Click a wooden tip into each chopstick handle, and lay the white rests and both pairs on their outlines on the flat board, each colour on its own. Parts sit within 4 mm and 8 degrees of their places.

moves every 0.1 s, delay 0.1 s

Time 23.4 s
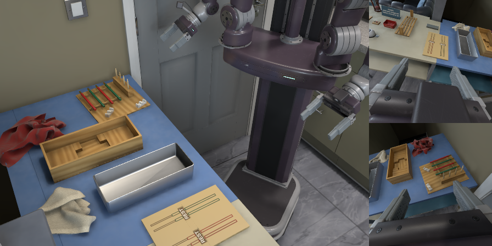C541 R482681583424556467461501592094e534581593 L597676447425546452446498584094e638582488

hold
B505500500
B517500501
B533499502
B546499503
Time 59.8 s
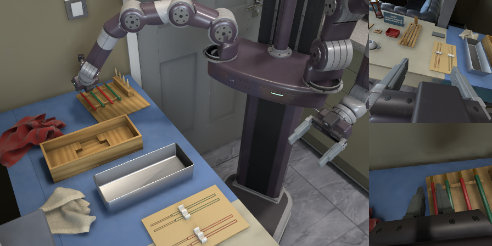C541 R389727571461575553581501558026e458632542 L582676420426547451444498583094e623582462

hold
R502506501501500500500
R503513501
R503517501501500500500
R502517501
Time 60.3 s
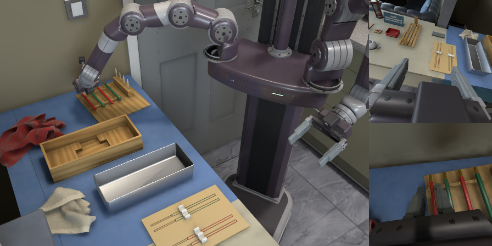C541 R390731571461575554581500558026e457634541 L582676420426547451444498583094e623582462

R501514500
R501509500500500500490e496508500 Le500500501
R501506500
R502504500
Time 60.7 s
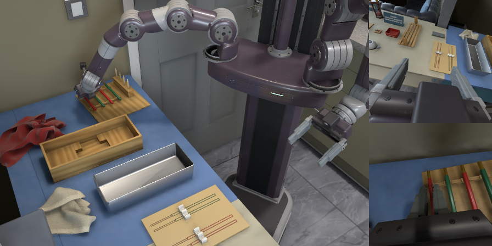C541 R390737571462575555582499558016e456640541 L582676420426547451444498583094e623582462

hold
R501499500
hold
hold
R501499500500500500484
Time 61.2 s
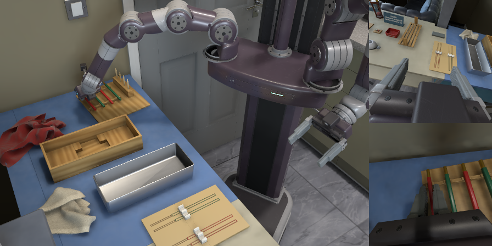C541 R390738571462574555581499558016e456641541 L582676420426547451444498583094e623582462

hold
hold
hold
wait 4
R501493501
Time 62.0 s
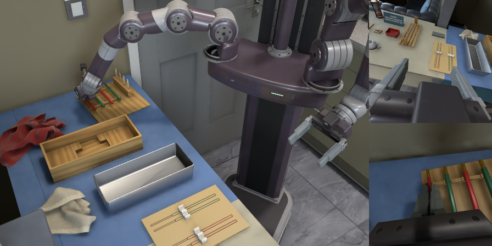C541 R390738571462575555581499558008e456641541 L582676420426547451444498583094e623582462

R501484501499500501500
R501473500497501502500
R503466500493502504500
R512461500483505507500
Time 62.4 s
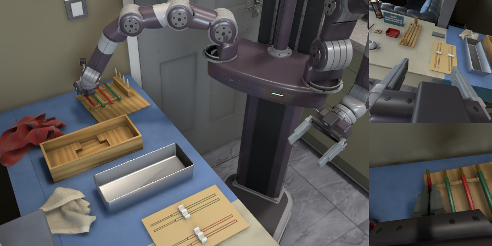C541 R390730571460575553582503558008e457635542 L581676420426547451444498583094e623582462

R522458500473508509500
R532463500467511509500
R536470500466513508500
R533479501470512509500
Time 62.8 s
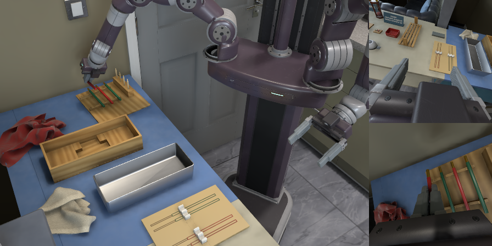C541 R399715571454585527585534540008e465613550 L582676420426546451444498583094e623582462

R529486501475510510500
R528490501477511508500
R530487502472513501500
R531484505466516496500
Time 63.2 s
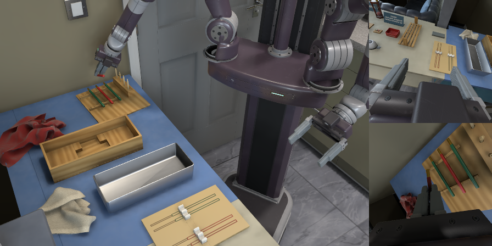C541 R411709572446584503584554509008e483607557 L582676420426546451444498583094e623582462

R532485507464517494500
R532487509463518494500
R533489510463519494500
R534491510464519494500
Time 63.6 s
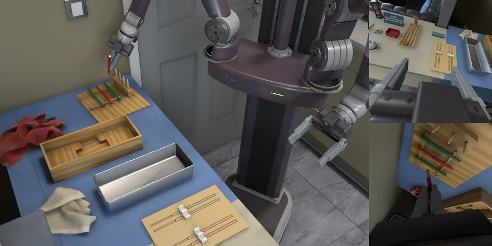C541 R423703575449582473584540462008e485597570 L582676421426546451444498583094e623582462

R534494511465519493500
R532500511469517493500
R523511507478512494500
R512517504488506496500
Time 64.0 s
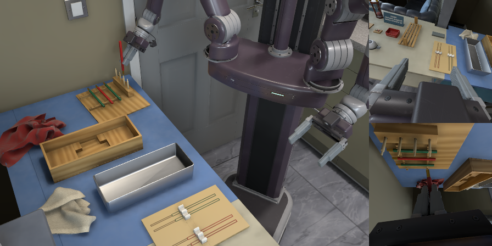C541 R437702580446569451571507430008e491599585 L582676421426546451444498583094e623582462

R505512501
hold
hold
hold
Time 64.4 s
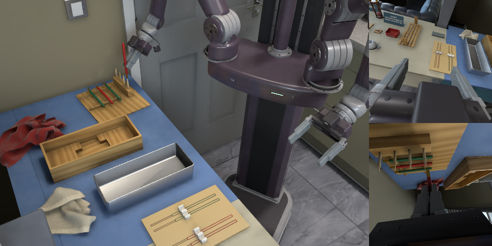C541 R439706580446567448569500428008e491604590 L582676421426546451444498583094e623582462

R500501501500500499500
R499503503
R499504502
R500504500
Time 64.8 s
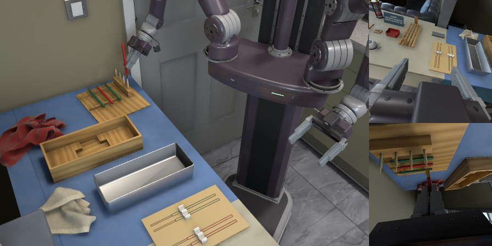C541 R438707581447567448570500428008e490605590 L582676421426546451444498583094e623582462

R501504499
R501503499
R501503500
R501503500
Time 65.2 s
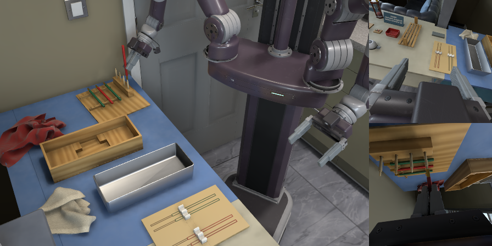C541 R438709581447567448569500428008e489607591 L582676421426546451444498583094e623582462

R501503499
R500503499
R500503499
hold
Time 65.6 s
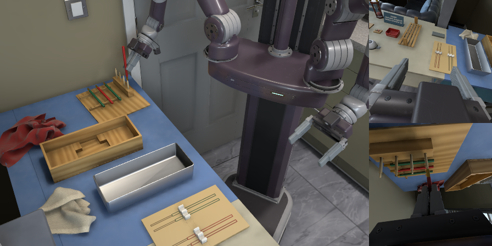C541 R438710581447567448569500428008e489608591 L582676421426546451444498583094e623582462

hold
R501503499501500499500
R500506499
R500508498501500499500
R500509498502500498500
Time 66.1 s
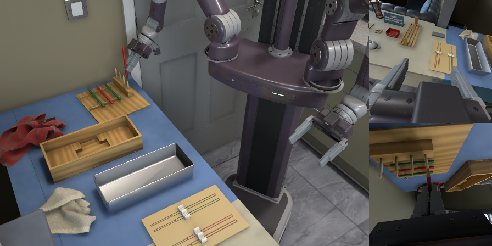C541 R438711581447567448570500428008e489609591 L582676421426546451444498583094e623582462

R499509498
R499509498
R499509498502500498500
hold
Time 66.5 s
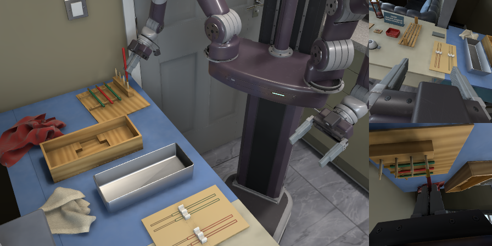C541 R438711581447567449570501428008e488609591 L582676420426546451444498583094e623582462

hold
hold
R499499499
R499489499
R499477499501500498500
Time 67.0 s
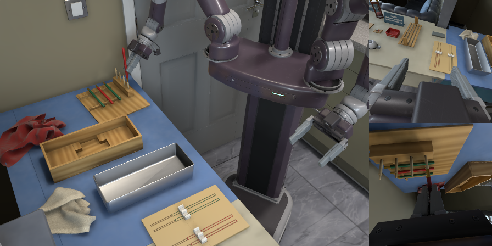C541 R438711581448569450569500428008e489609591 L582676421426546451444498583094e623582462

R502468496
R507464483501497500500
R512464468502494501500
R516472453504489500500e513471465
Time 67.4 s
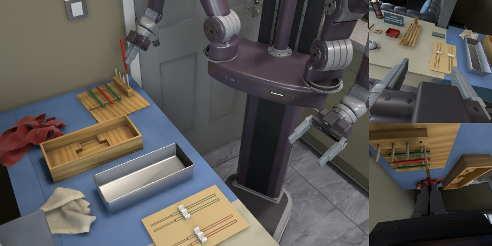C541 R439698577449570450571501429008e492598585 L582676421426546451444498583094e623582462

R519482442506485499500 Le500501499
R521489438510481500500
R522492439512478502500
R523495441514475503500
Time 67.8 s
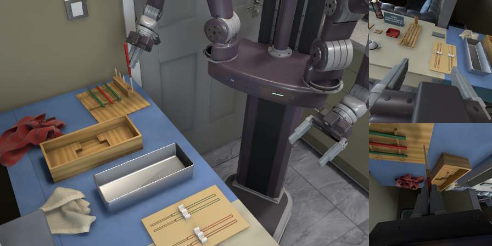C541 R447691553460576449585509447008e497586569 L582676421426546451444498583094e623582462

R524496442514474504500
R525498444514472505500
R526499446513471506500
R526500448513470508500
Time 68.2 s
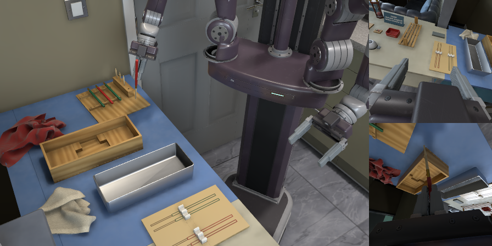C541 R457689529474585454596522486008e502579552 L582676420426546451444498583094e623582462

R526501449512469509500
R527501451511468510500
R527502452511468511500e513498476 Le500500501
R527503452510468512500e512500477
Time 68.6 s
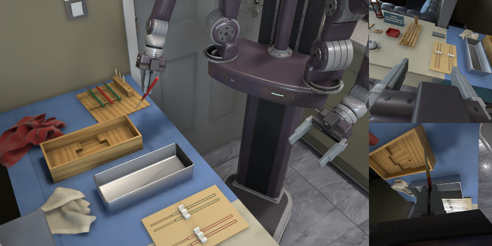C541 R467690508481590460588534533008e510577540 L582676420426547451444498583094e623582462

R527504452509468513500e513503477 Le501500499
R527504453509468513500e513505477
R526503452510469512500
R525504452511471510500
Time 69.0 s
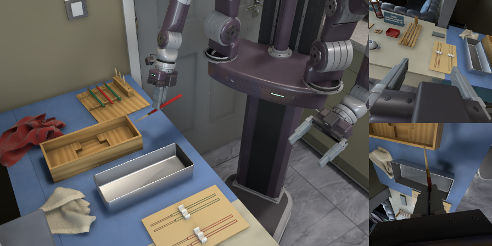C541 R479692488480592466557539572008e515578531 L582676420426547451444498583094e623582462

R523504453511473510500
R521505455510475510500
R520505456508476512500
R521506453507476514500
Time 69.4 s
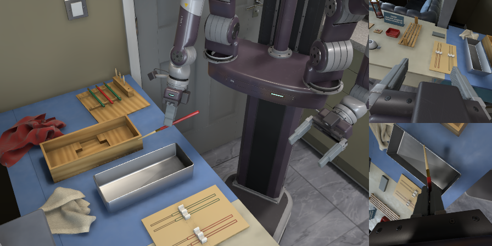C541 R488694469478594474520531593008e516578514 L582676420426547451444498583094e623582463

R523506449507476515500
R524508445506478516500
R524509442505479517500
R523511441503481518500
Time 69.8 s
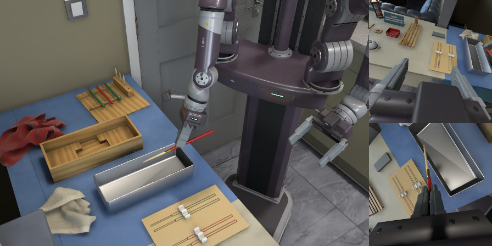C541 R497697447465590474483521596008e523583497 L582676420426547451444498583094e623582463

R523513441502484518500
R522515441501487518500
R522518442500489517500
R520525445498491515500
